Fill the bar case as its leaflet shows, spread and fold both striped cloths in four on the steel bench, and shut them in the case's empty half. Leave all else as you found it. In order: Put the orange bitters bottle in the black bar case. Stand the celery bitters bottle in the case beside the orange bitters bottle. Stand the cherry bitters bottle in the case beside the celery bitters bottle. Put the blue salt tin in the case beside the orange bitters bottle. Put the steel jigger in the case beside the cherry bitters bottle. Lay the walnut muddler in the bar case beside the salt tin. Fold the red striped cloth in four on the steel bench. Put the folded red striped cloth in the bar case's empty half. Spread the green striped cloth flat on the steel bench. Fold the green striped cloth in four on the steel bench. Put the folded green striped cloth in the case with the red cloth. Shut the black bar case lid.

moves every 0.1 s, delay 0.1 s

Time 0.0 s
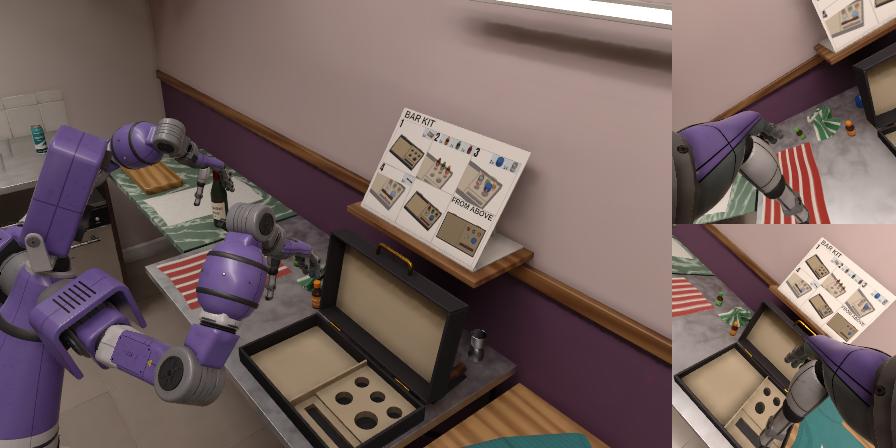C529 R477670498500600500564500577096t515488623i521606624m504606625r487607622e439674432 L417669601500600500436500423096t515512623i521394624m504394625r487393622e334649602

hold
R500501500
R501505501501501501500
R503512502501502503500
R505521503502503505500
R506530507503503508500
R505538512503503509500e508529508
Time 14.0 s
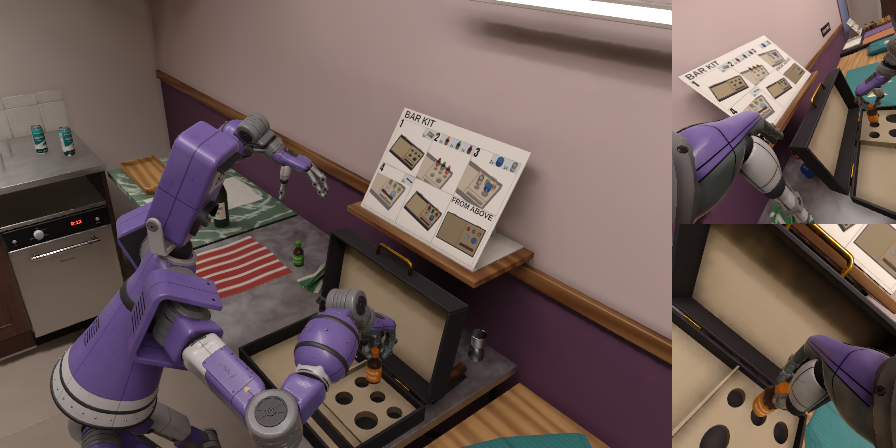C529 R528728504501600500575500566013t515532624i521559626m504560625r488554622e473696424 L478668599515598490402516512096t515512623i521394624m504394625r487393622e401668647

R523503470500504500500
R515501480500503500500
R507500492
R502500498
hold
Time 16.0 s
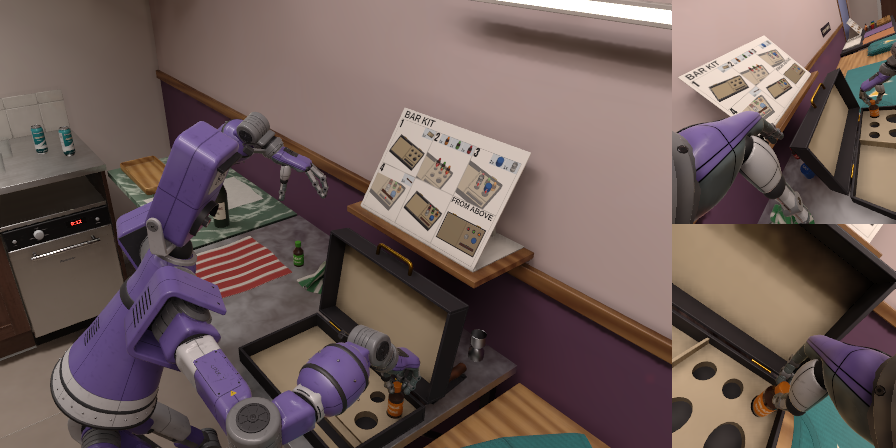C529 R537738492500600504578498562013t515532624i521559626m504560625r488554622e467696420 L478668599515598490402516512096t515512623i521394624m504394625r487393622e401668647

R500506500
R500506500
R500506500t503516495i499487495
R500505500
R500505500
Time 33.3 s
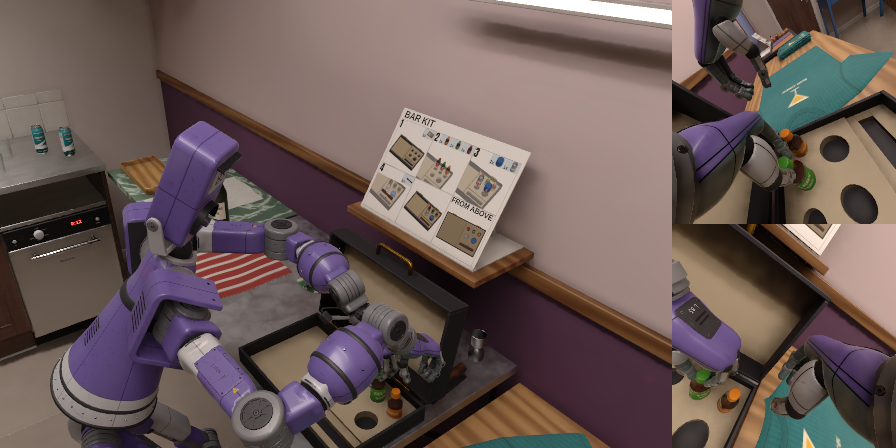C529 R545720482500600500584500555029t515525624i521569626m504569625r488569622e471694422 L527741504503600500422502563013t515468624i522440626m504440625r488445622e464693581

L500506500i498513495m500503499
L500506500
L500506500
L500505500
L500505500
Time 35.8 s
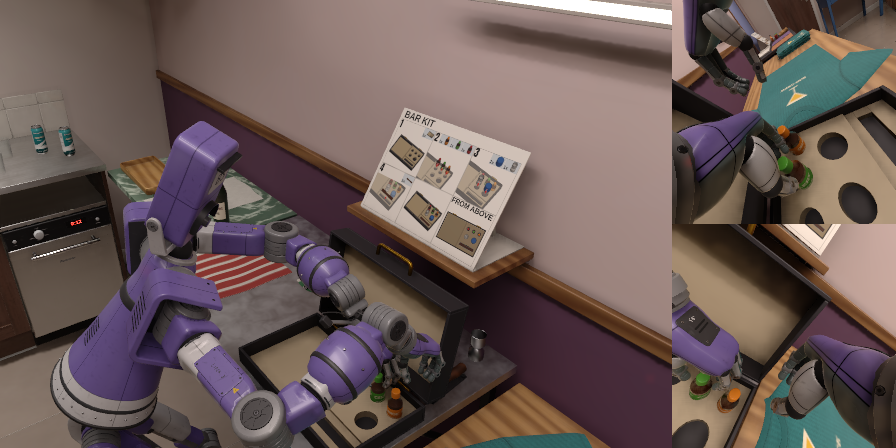C529 R545720482500600500584500555029t515525624i521569626m504569625r488569622e471694422 L527743504503600500422502563038t515480625i521427626m504426626r488427622e464695581

L500498500
L500492500
L499484502
L495476506499499501500
L487474514498497502500
L476481527497493503500
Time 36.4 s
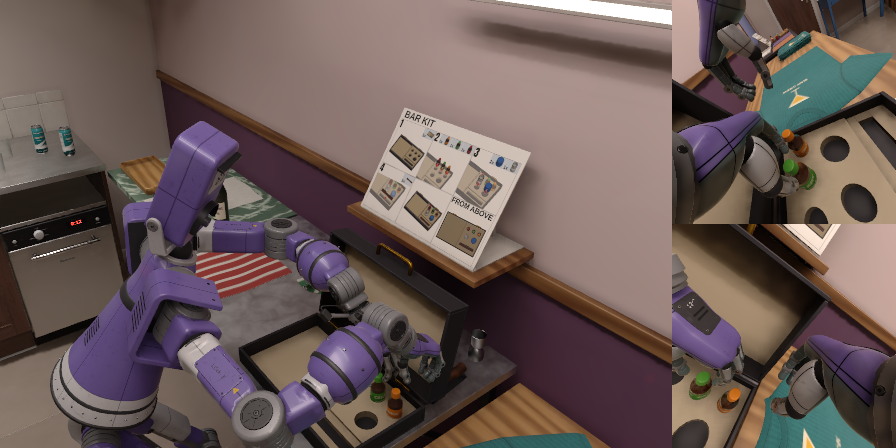C529 R545720482500600500584500555029t515525624i521569626m504569625r488569622e471694422 L526736506502600499422502562038t515480625i521427626m504426626r488426622e463691585

L467491538495491505500e488497550
L462497543494490506500e482500556
L462499543494490506500
L462499542494490506500
L461499543494490507500
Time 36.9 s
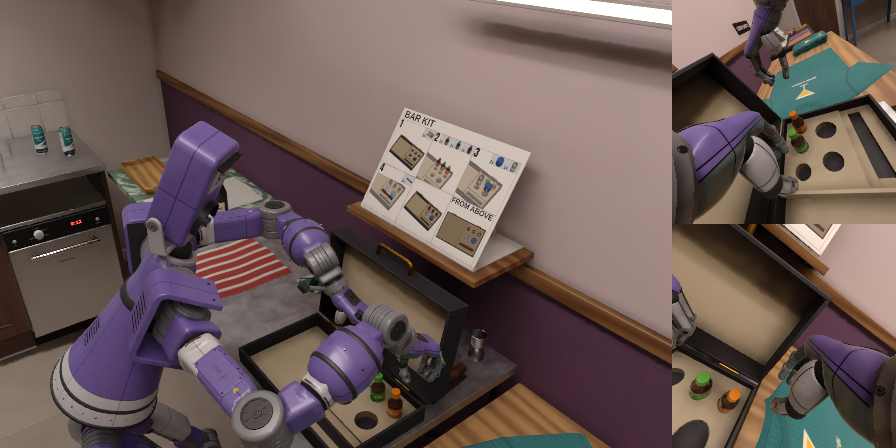C529 R545720482500600500584500555029t515525624i521569626m504569625r488569622e471694422 L508731525496599489412502548038t515480625i521427626m504426626r488426622e453692612

L462498543495490506500e467503545
L461499544495490506500e462501545
L461499543494490507500e458502542
L461499544494490507500e453503540
L462498543494490506500e449501536
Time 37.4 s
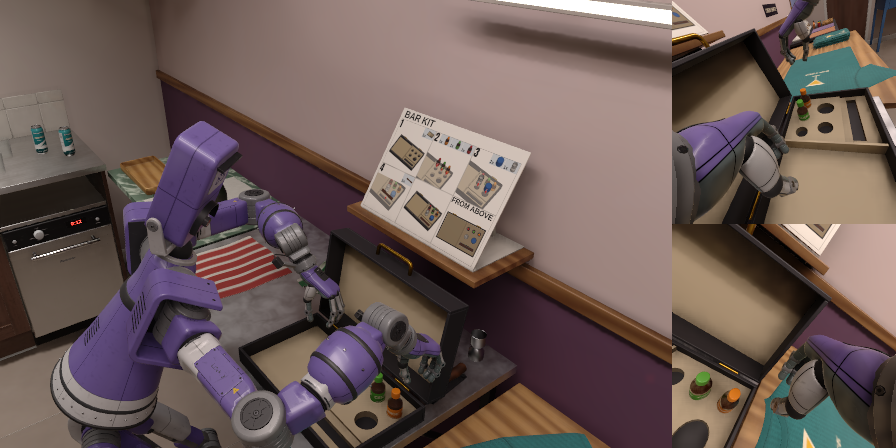C529 R545720482500600500584500555029t515525624i521569626m504569625r488569622e471693422 L487730547489597477405497531038t515480625i521427626m504426626r488426622e432693635

L463499544494490507500e444499533
L467500547494489507500e438497530
L474500550493488506500
L485501553493487505500
L497502556493485503500
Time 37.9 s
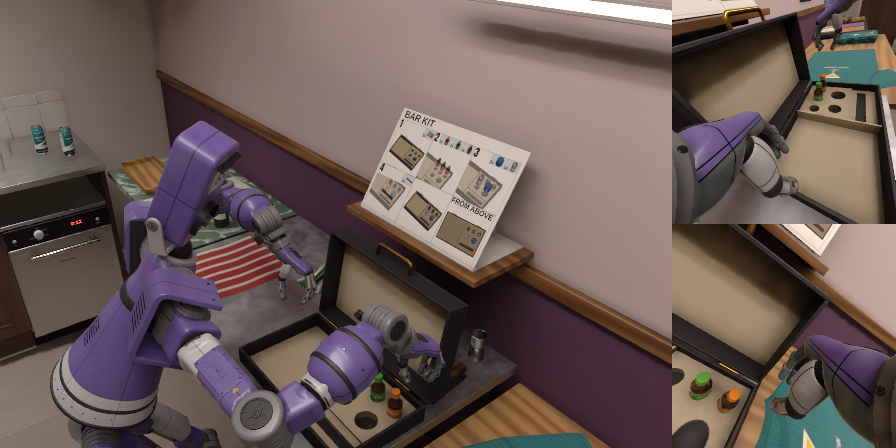C529 R545720482500600500584500555029t515525624i521569626m504569625r488569622e471694422 L470730571486592463401490512038t515480625i521427626m504426626r488426622e400692649

L511503553493485498500
L523503550494485495500
L533504546495486494500
L538505540496487494500
L542506537496487494500e511504499
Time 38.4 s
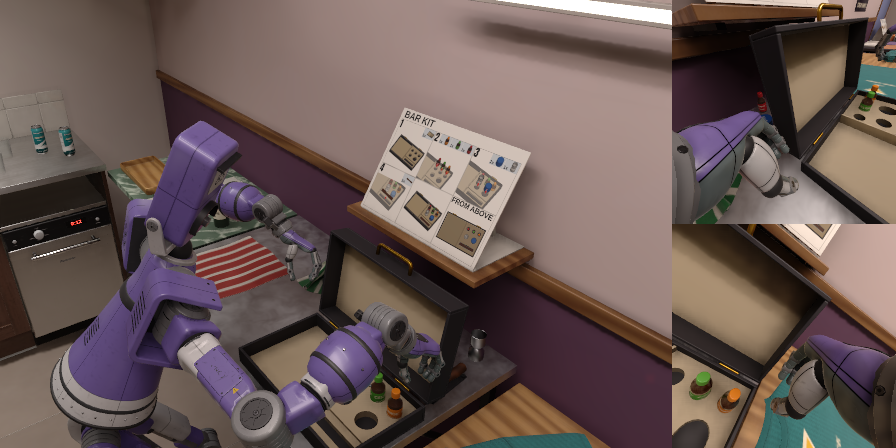C529 R545720482500600500584500555029t515525624i521569626m504569625r488569622e471694422 L481731597502587451401495487038t515480625i521427626m504426626r488426622e388693650

L544506534497487494500e516503499
L546507532496487494500e523508497
L548508528495487495500e526511496
L550511523493486495500
L552512519492486495500
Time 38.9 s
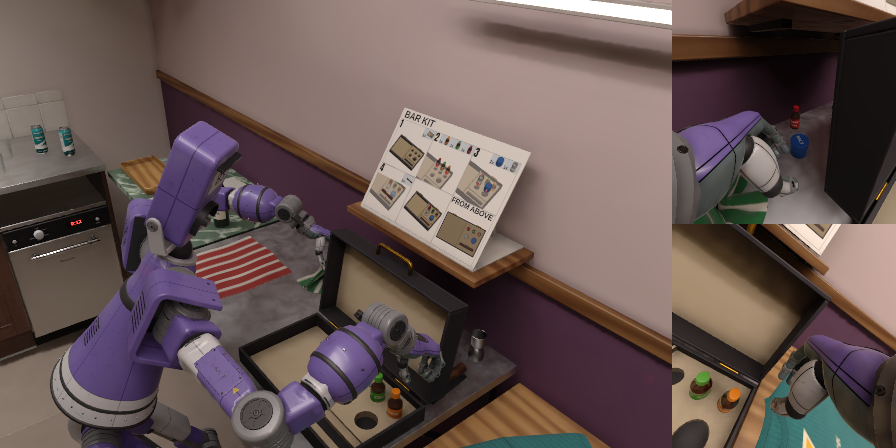C529 R545720482500600500584500555029t515525624i521569626m504569625r488569622e471694422 L505734613522582447406502465038t515480625i521427626m504426626r488426622e400697649

L553514515491487496500
L555514511490487496500
L555514507490487496500e541513481
L555511502491488496500
L554501492495492497500
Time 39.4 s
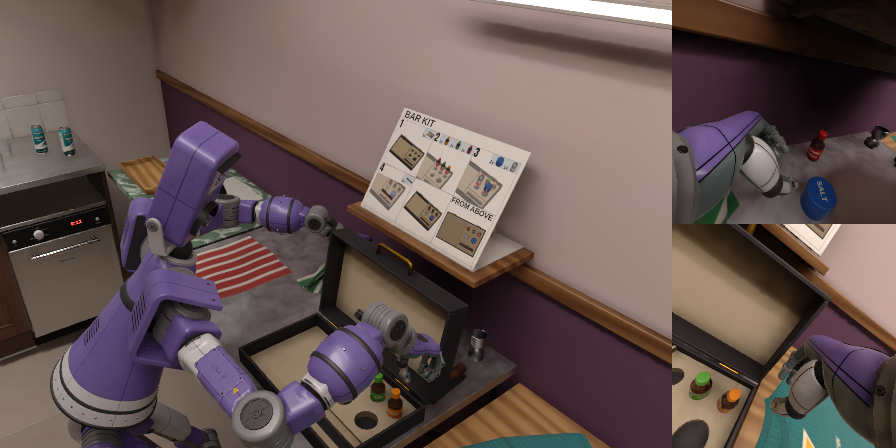C529 R545720482500600500584500555029t515525624i521569626m504569625r488569622e471694422 L533741620540570440417500444038t515480625i521427626m504426626r488426622e421705640

L551495484
L541491482
L528493485
L514496491500499500500
hold
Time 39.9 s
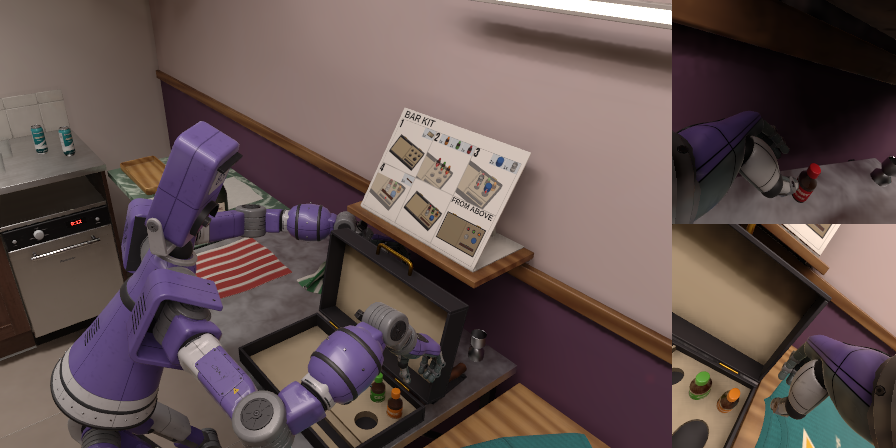C529 R545720482500600500584500555029t515525624i521569626m504569625r488569622e471694422 L553739614544567440420499441038t515480625i521427626m504426626r488426622e437705628

hold
hold
L503502496
L506505492
L510508487
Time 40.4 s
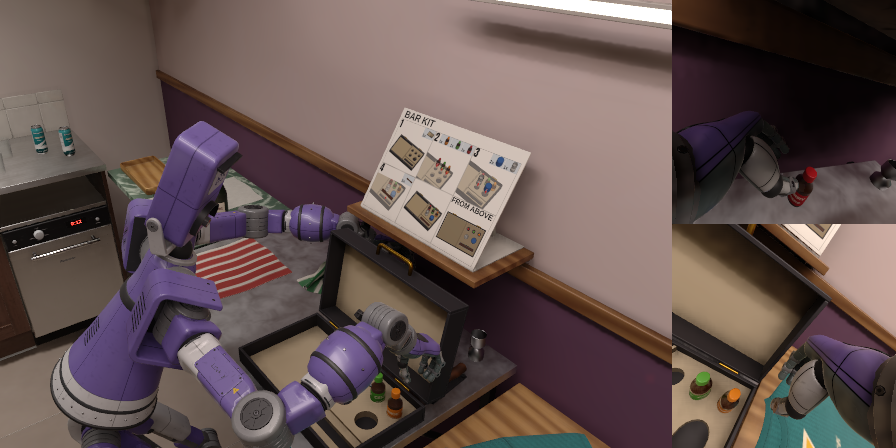C529 R545720482500600500584500555029t515525624i521569626m504569625r488569622e471694422 L555739613544567440420499440038t515480625i521427626m504426626r488426622e439705627

L513510483
L514511481501500499500
L514511481
L511509485
L508506489
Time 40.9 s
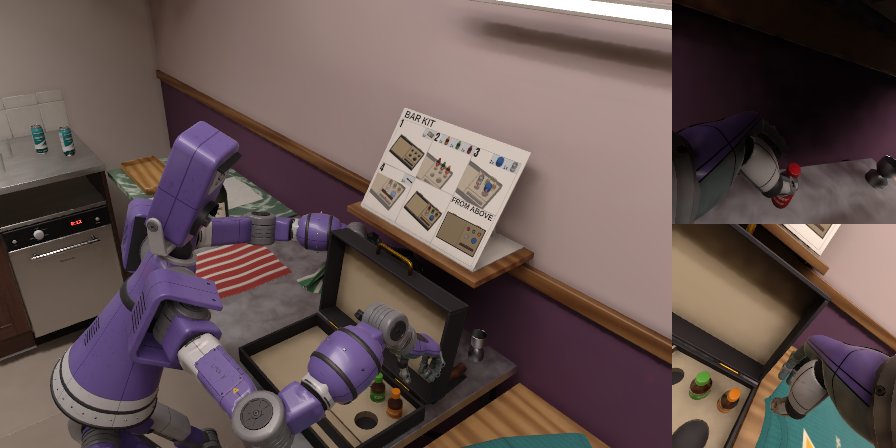C529 R545720482500600500584500555029t515525624i521569626m504569625r488569622e471694422 L561744604544567441420500440038t515480625i521427626m504426626r488426622e445708619

L504503495
hold
hold
Lt500495500i500504500m500503500r500503500
Lt500493500i500507500m500506500r500506500
Lt500493500
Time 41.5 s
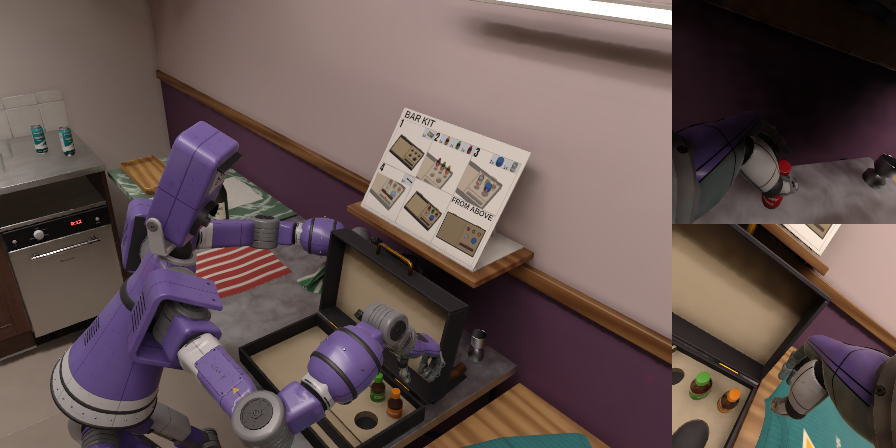C529 R545720482500600500584500555029t515525624i521569626m504569625r488569622e471694422 L563745602545567441420501440034t515477625i521429626m504428626r488428622e447708617

Lt500494500i500507500m500506500r500506500
Lt500495500i500507500m500506500r500506500
Lt500495500i500507500m500506500r500506500
Lt500495500i500507500m500506500r500506500
Lt500494500i500507500m500506500r500506500
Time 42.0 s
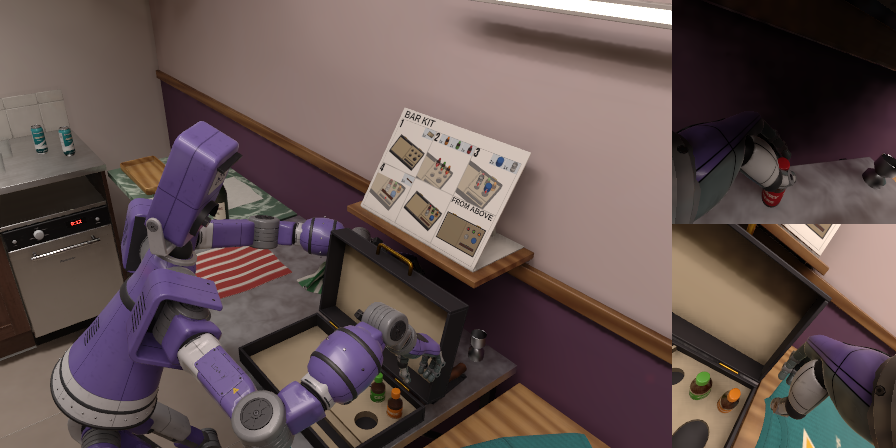C529 R545720482500600500584500555029t515525624i521569626m504569625r488569622e471694422 L563745602545567441420500440015t515469625i521440626m504437626r488438622e447708617

Lt500499499i500507499m500501499r500501500
Lt500496499i500506499m501502499r500502499
Lt500489497i500504498m501504498r500503499
Lt501483495i500506497m500506498
L500499500m500505498
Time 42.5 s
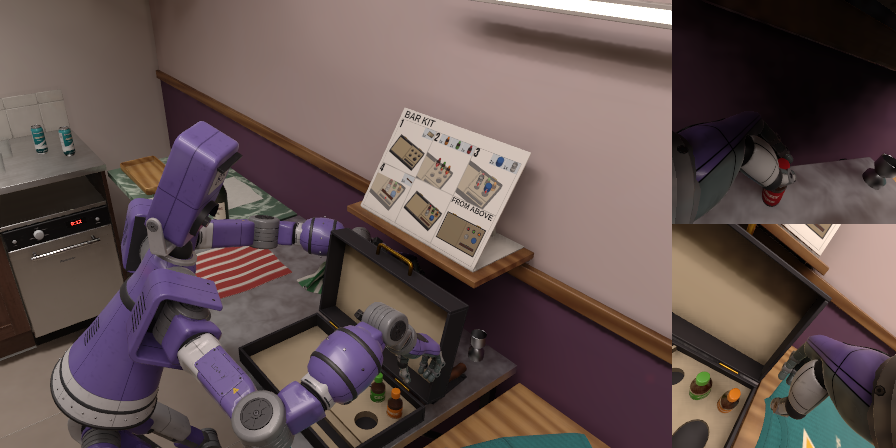C529 R545720482500600500584500555029t515525624i521569626m504569625r488569622e471694422 L563745602545567441420501440010t515468625i521446625m504440626r487440622e447708617

L500494500
L498487501t500487496r501503499e497492507
L484482507502503497500e482492525
L468481515504505493500t501494498i499504499m500501500r500502499
L457485521504506492500t500505502i500498501m500499501r500501500
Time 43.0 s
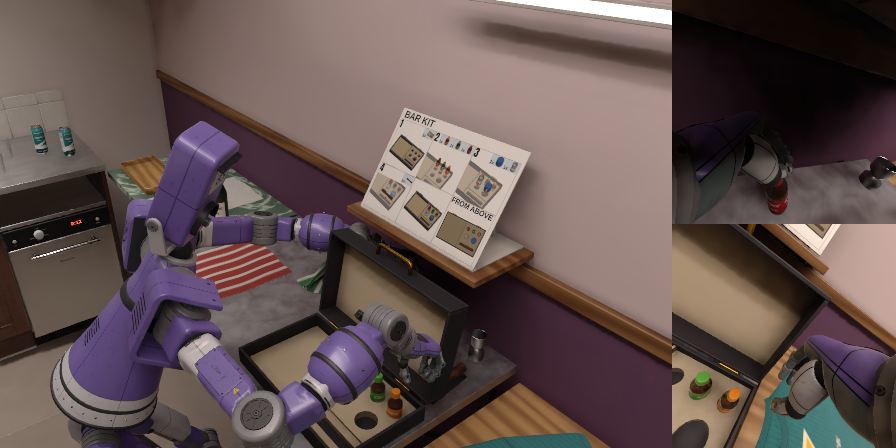C529 R546720481500600500584500555029t515525624i521569626m504569625r488569622e471694422 L559739604545567441419504442000t515458622i521448624m504444624r488443621e439706627

L470491514502505495500t500502502i500502501m500502502r500504501
L488498505501502498500t500501502
Lt500497500m500504500r500505500
Lt500497500i500501500m500502500
L500499500t501493498i500505498m500502499
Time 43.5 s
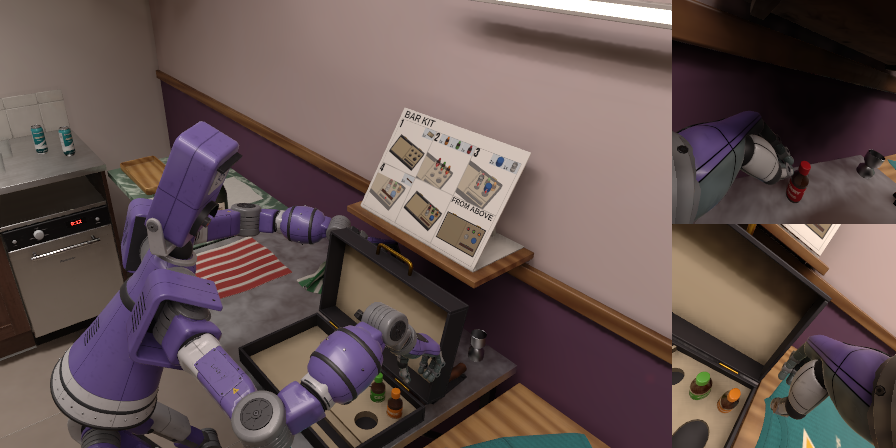C529 R545720481500600500584500555029t515525624i521569626m504569625r488569622e471694422 L549737609547566442417511446000t515460624i521449626m504447625r488448622e431706633

Lt502487495i499509496m500504498
Lt502484494i499510496m500505498
Lt501492497i499506498m500502499
L501501500500500501500t501497499i500502499m500497501r499496501
L503501501499499502500t501510501i501488502m500488502r500491500
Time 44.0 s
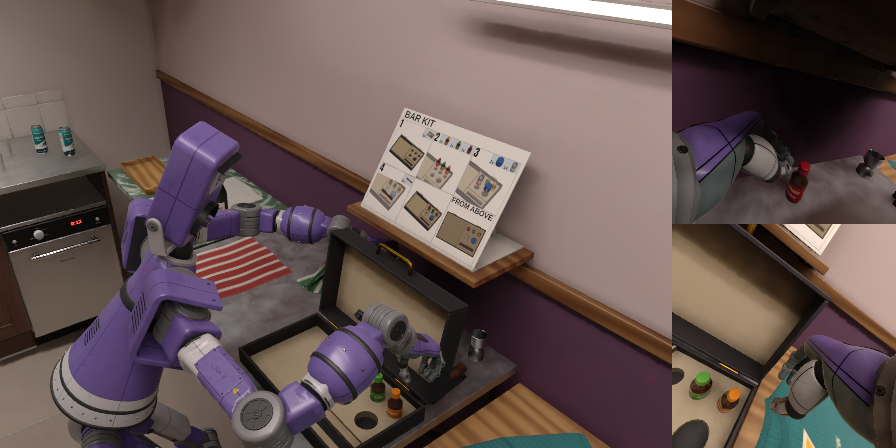C529 R545720482500600500584500555029t515525624i521569626m504569625r488569622e471694422 L549736609547566441417511446000t514457623i521449626m504450624r488449621e431706633

L506502502499499503500t500521501i501481501m500483502r500480501
L508503502498499504500t500522501i501480500m500482500r501484500
L508503502498499504500i499486499m500487499r500491499
L508503502498498505500t500506500i499494499r500494499
L508502502499498504500
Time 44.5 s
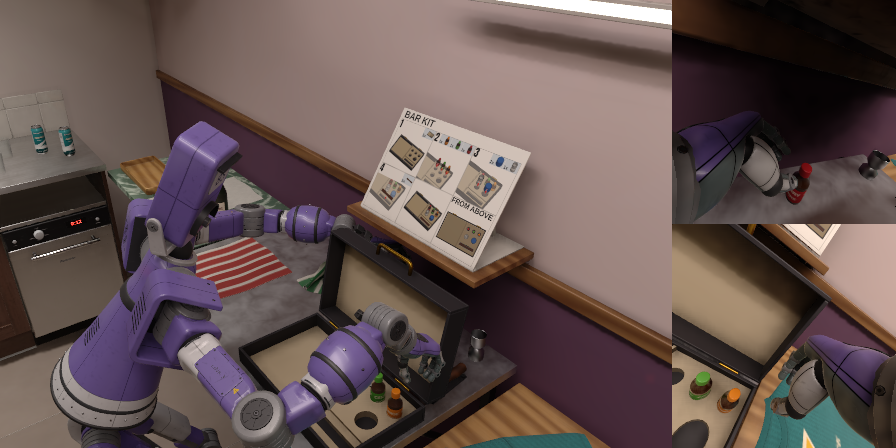C529 R545720482500600500584500555029t515525624i521569626m504569625r488569622e471694422 L552738610544567440417504444036t514479625i522427626m504428625r488431621e436705630

L506502501499499503500
hold
L501501501
hold
hold
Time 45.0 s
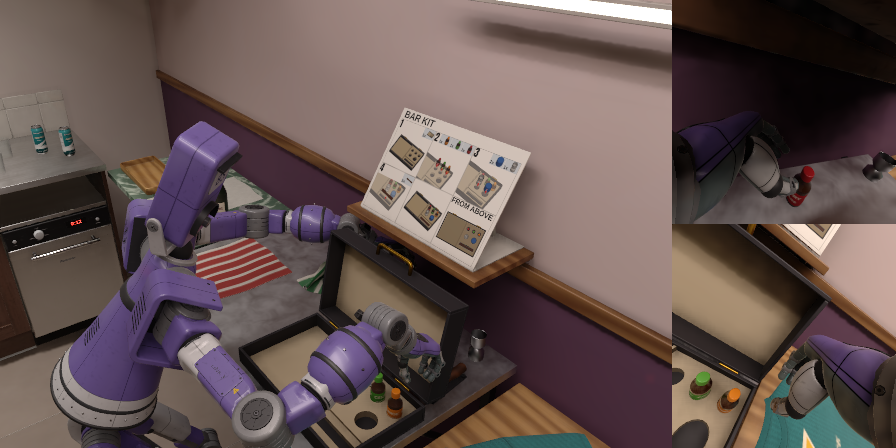C529 R545720482500600500584500555029t515525624i521569626m504569625r488569622e471694422 L554738610542568440418500443038t515480625i521427626m504426625r488427621e438705628

L502502497
L505505493
L508509488
L510511485
L511511484
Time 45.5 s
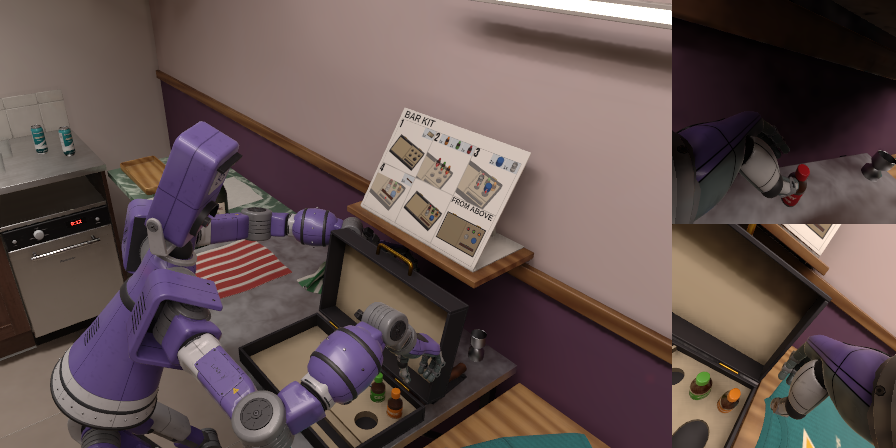C529 R545720482500600500584500555029t515525624i521569626m504569625r488569622e471694422 L557742606542568440418500443038t515480625i521427626m504426625r488427621e442706624

L511511485
L508509488500499501500
L506506491
L503503495
hold
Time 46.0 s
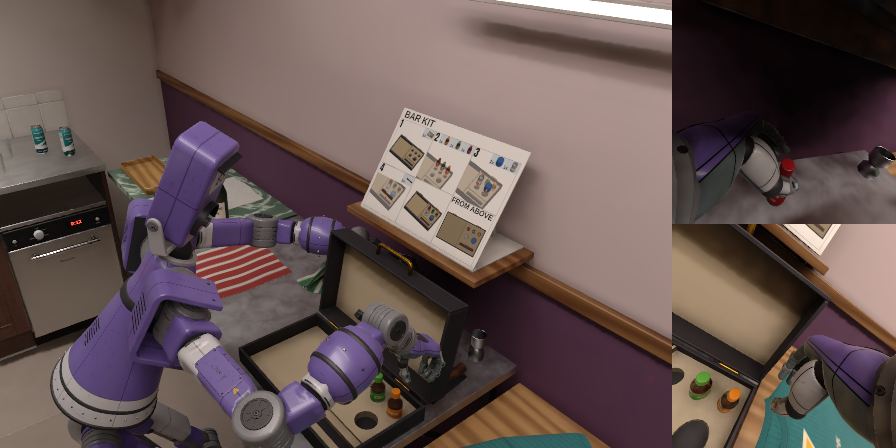C529 R545720482500600500584500555029t515525624i521569626m504569625r488569622e471694422 L561746600542568440418499443038t515480625i521427626m504426625r488427621e446708619

hold
L500500500
Lt500495500i500504500m500502500r500502500
Lt500493500i500506500m500505500r500505500
Li500506500
Lt500494500i500506500m500505500r500505500
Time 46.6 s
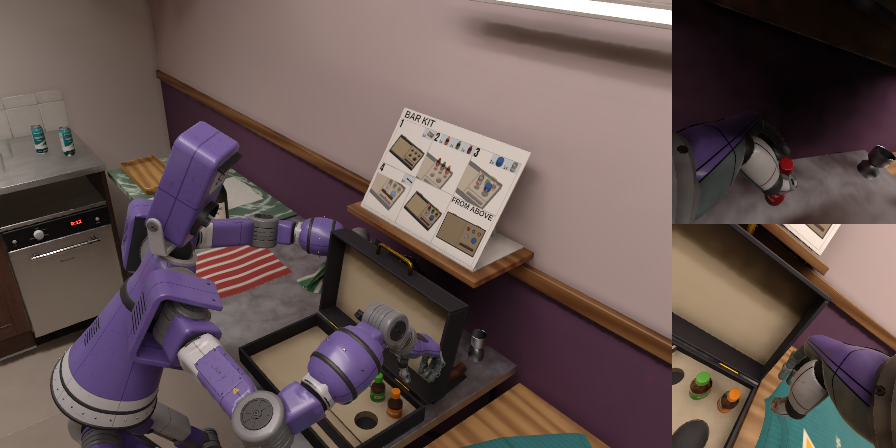C529 R545720482500600500584500555029t515525624i521569626m504569625r488569622e471694422 L561746600542568440418499443028t515474625i521432626m504430625r488431621e446708619

Lt500495500i500506500m500505500r500504500
Lt500495500i500506500r500504500
Lt500495499i500506499m500505500r500504500
Lt500495499i500506499m500505500r500504500
Lt500499500i500501500m500505500r500504500
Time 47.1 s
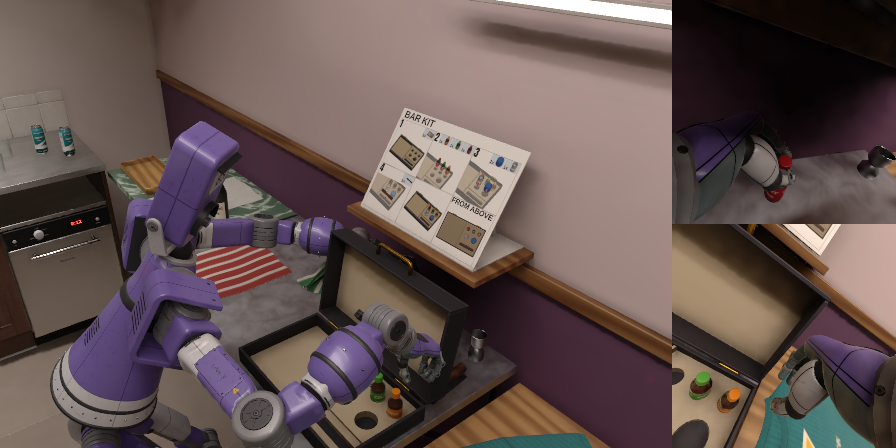C529 R545720482500600500584500555029t515525624i521569626m504569625r488569622e471694422 L561746600542568440418499443015t515468624i521440625m504437625r488437621e446708619

Lm501500500r500505500
Lt501493498i499503499m500501499r500506500
Lt502486495i499507497m500502498r500501500
Lt501486496r500501499
Li500507498m500503499r500502499
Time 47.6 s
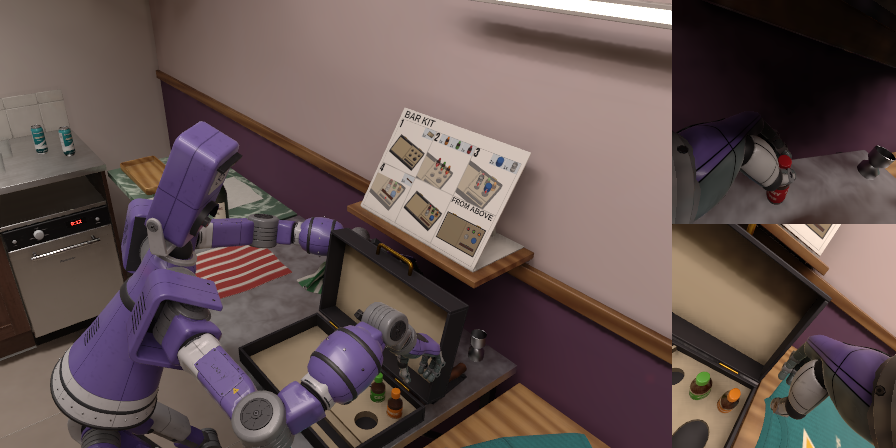C529 R545720482500600500584500555029t515525624i521569626m504569625r488569622e471694422 L561746600542568440418500443013t516467624i521440625m504438625r487440622e446708619

Lt500489497r500502499
Li500508498m500504499r500501500
hold
Lt499488496
L500498500t499487496r500501500
L500495501
L498488502i499508497r500502499
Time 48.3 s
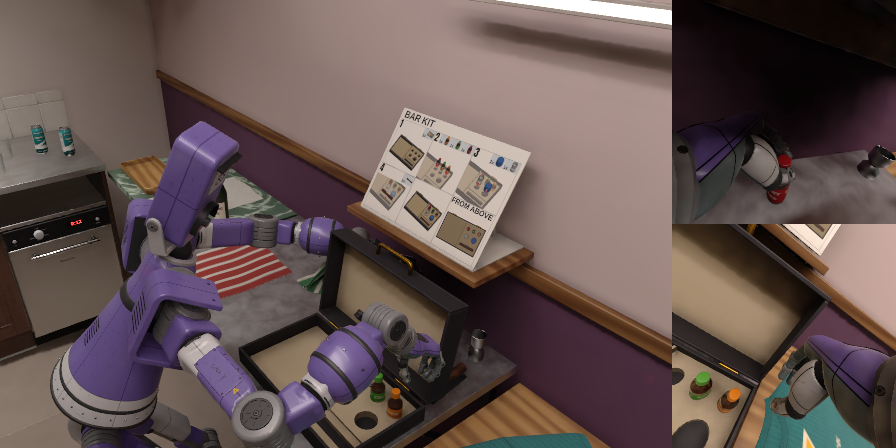C529 R545720482500600500584500555029t515525624i521569626m504569625r488569622e471694422 L561745600542568440418499443012t515466624i522441625m503437625r487441622e446707619

L493481506500501499500m501506498e493490513
L478480516501505495500t501487496e476494529
L463483527502508491500t501489497i499504499e460501540
L454486533502510489500t502487496i499505498m501508497
L453485532501511489500t502485495i499506498
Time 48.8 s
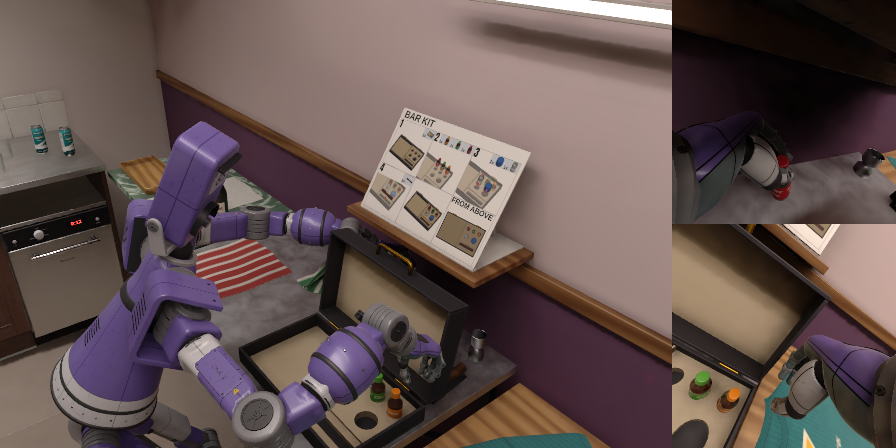C529 R545720482500600500584500555029t515525624i521569626m504569625r488569622e471694422 L550737608543566439415508449011t514466624i521443625m504437626r487442621e431706633

L452487531501511489500i500507497
L451486529501511489500
L448486523502512488500m500508497
L447485516502512488500
L447484505503512494500t500488496i499506499
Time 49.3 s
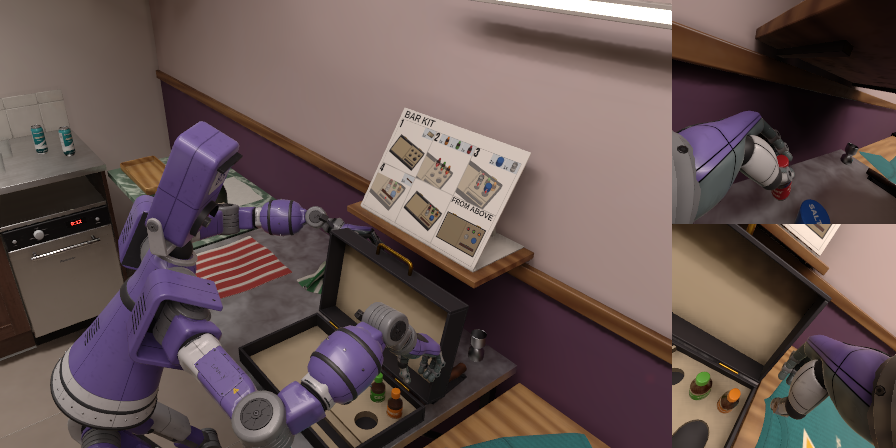C529 R545720482500600500584500555029t515525624i521569626m504569625r488569622e471694422 L525730622543560433410527466006t516463623i521447623m504437626r487442621e405712644

L447482494504511501500i499504499m501509496e457483514
L450482482506509507500
L453483473506507511500
L457486466506507512500t502491497i500504499m500500501
L459486462506507512500
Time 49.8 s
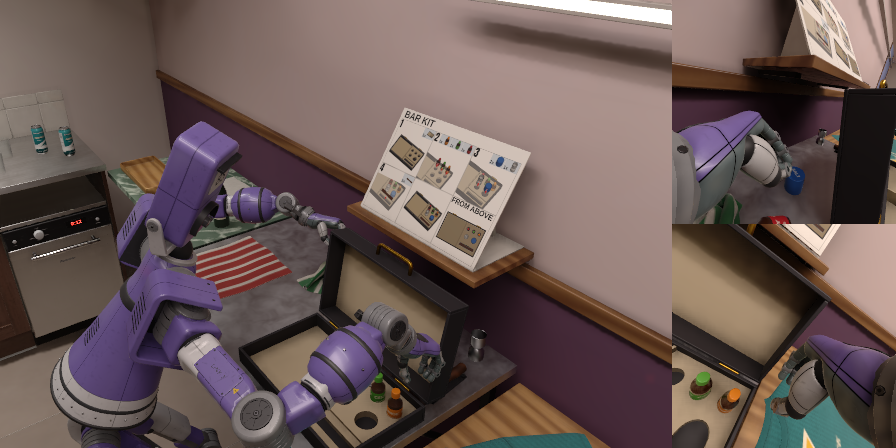C529 R545720482500600500584500555029t515525624i521569626m504569625r488569622e471694422 L498721614528569433404522483000t515457622i520447623m505446622r487442621e387700649

L468489467505505510500t500504503i501500502m499499503r500503501
L483494482t500503503i500501501m499501502
Lt500501502i500503501m500503501r500504501
Lt500497500m500505500r500505500
L500500500500500500500i500502499m500501499
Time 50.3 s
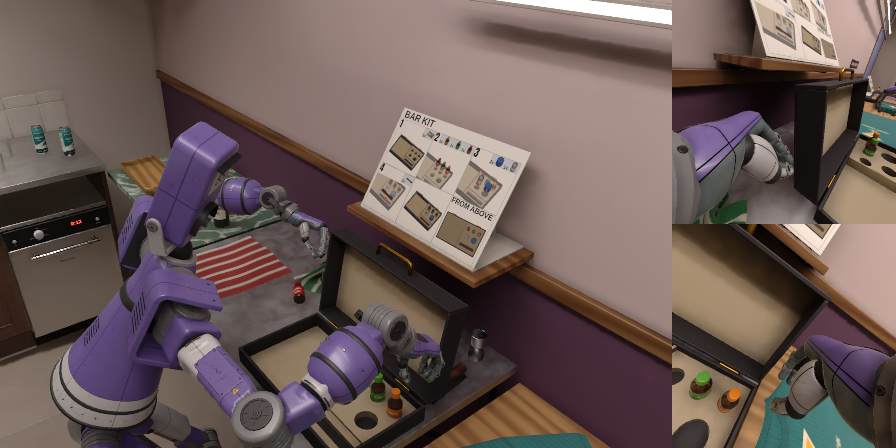C529 R545720482500600500584500555029t515525624i521569626m504569625r488569622e471694422 L487718604517575436401513489000t515460624i521447626m504446625r487446622e383696650

Lt501489497i500507498m500503499
Li500507497
Lt501496499i500504499m500501500
Lt501497499
hold
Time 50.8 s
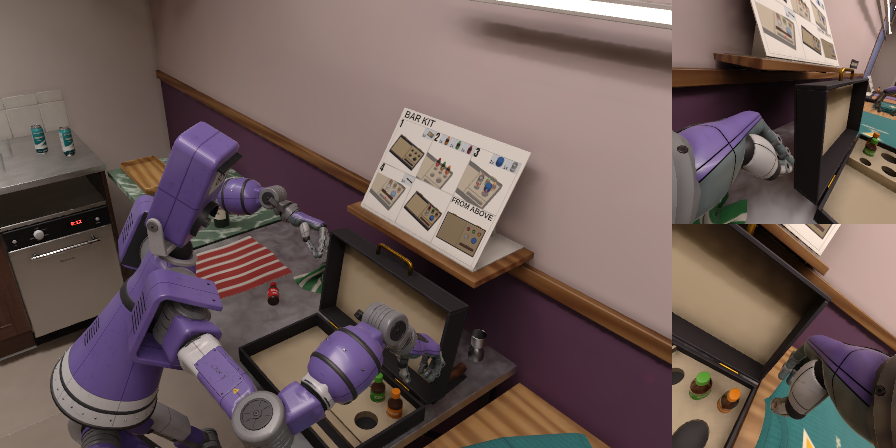C529 R545720482500600500584500555029t515525624i521569626m504569625r488569622e471694422 L487718604517575436402513489000t515457624i522448626m504448625r487449621e383696650

hold
hold
hold
hold
hold
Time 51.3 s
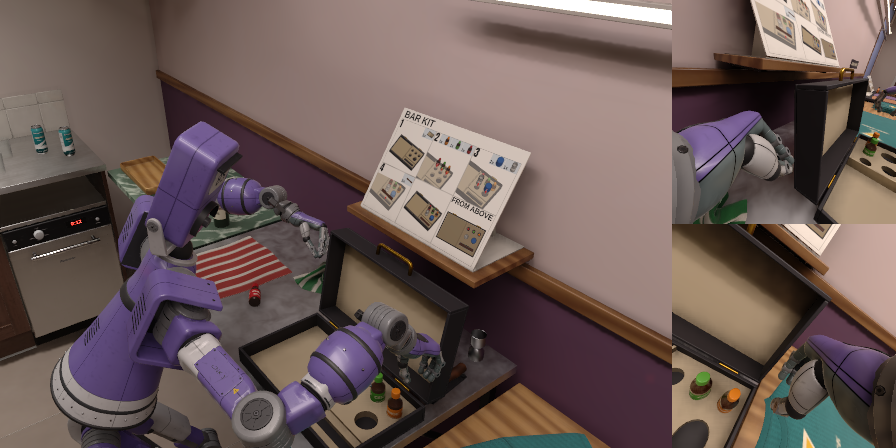C529 R545720482500600500584500555029t515525624i521569626m504569625r488569622e471694422 L487718604517575436402513489000t515457624i522448626m504448625r487449621e383696650

hold
hold
hold
hold
hold
